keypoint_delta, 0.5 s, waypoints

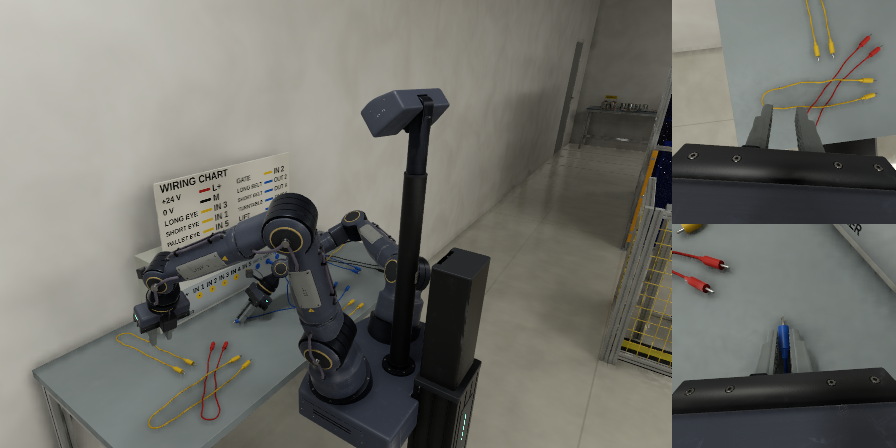R -317 874 1298, -61 71 -36, -51 0 86, 12. L -406 637 860, -26 93 27, 74 0 68, 26. Base. Camera 890, 1 37 93, 100 -2 0

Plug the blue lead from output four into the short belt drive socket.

R507463505493500511506500491 L500500500 B500500500
